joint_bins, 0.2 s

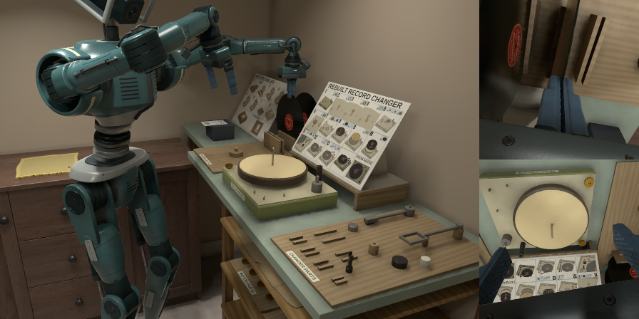R joints 108 8 -77 99 -79 89 -143, 367 86 367, 15 23 -96, -84 54 -1, 110. L joints 123 75 -123 63 -83 94 -59, 420 618 255, 0 0 -100, -70 -72 0, 1. Torso joints 493. Base. Camera 918 -1005 583, -39 85 -35, 91 42 1

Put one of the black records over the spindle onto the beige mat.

128 128 128 129 128 128 128 255 134 126 131 126 126 137 128 1 128 128 128 128
